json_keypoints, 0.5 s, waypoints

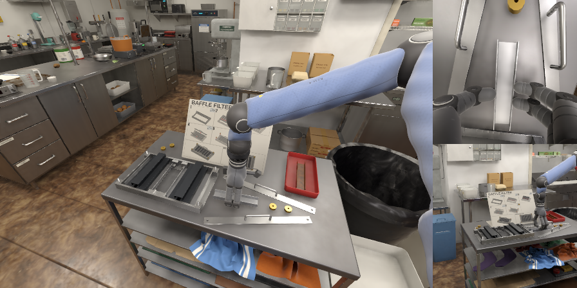R 621 -166 15, -1 0 -100, -92 38 1, 29, tips 0 -27 158, 15 25 159, -15 25 160. Head -9 35. Camera 143 -19 633, 80 -12 -58, -15 -99 0
{"arm": {"points": [622.3, -166.2, 135.4, 644.3, -175.4, 15.3, 598.7, -156.4, 15.6], "thumb": [0.0, -27.2, 158.0], "index": [15.2, 24.7, 159.4], "middle": [-15.2, 24.6, 159.6]}, "head": [-0.154, 0.617]}

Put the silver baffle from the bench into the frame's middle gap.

{"arm": {"points": [622.6, -166.5, 151.5, 637.2, -172.7, 31.4, 606.2, -159.7, 31.7], "thumb": [0.0, -23.1, 157.2], "index": [15.2, 21.0, 159.6], "middle": [-15.2, 20.9, 159.5]}}
